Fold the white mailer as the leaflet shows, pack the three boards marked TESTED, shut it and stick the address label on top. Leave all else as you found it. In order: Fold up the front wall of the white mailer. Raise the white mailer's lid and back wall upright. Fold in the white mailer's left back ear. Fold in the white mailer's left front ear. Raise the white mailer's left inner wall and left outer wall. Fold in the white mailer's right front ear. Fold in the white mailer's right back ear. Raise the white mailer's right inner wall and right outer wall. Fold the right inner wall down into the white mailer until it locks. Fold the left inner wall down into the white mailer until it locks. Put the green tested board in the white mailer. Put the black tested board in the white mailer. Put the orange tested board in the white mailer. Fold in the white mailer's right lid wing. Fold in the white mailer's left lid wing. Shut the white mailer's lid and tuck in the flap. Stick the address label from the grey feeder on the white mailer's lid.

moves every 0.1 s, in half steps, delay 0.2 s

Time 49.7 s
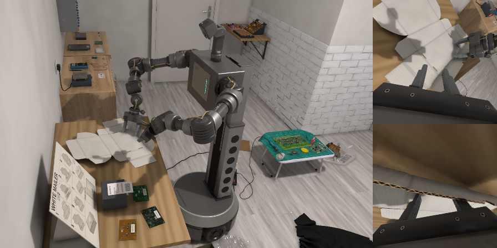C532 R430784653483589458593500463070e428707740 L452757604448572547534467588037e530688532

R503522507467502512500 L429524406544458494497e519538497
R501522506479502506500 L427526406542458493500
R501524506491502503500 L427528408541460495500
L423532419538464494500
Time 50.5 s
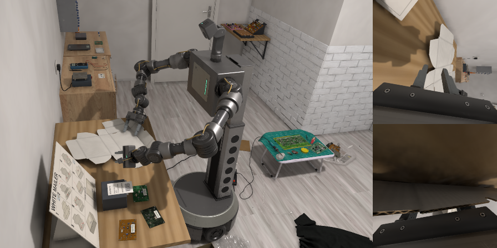C532 R430783653474570434593500463070e436720762 L424766569427549549488422561034e535706532

hold
hold
hold
hold
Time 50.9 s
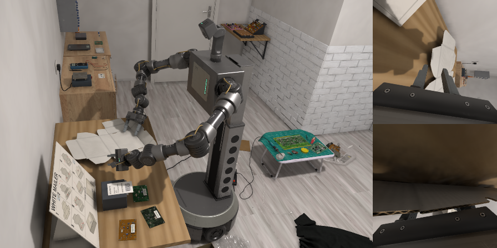C532 R430783653474570434593500463070e436720762 L416771570426548548487421559034e526712538

hold
L474518512507496495500
L451534524512492492500
L441542532512492492500e442526551
L450534530e454516545
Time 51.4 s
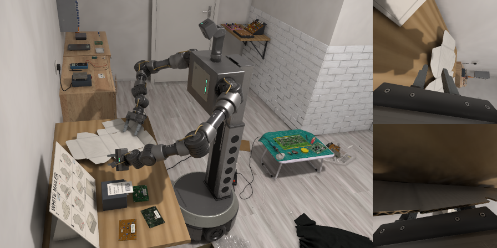C532 R430783653474570434593500463070e436720762 L415772571426548547486420558034e525712539

L463510528
L473488528500498500488
L478470520498500500500
L482468521498502502477
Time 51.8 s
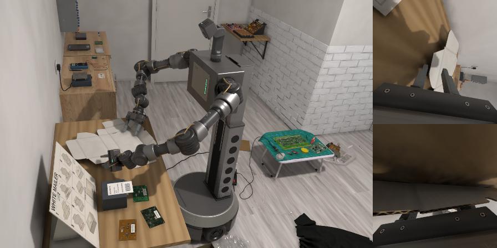C532 R430783653474570434593500463070e436720762 L405778577426548548481418553034e515717548

L484478524495508507500
R503524505 L490490531490514512500
L508468534479528525500
L531438532469538535500
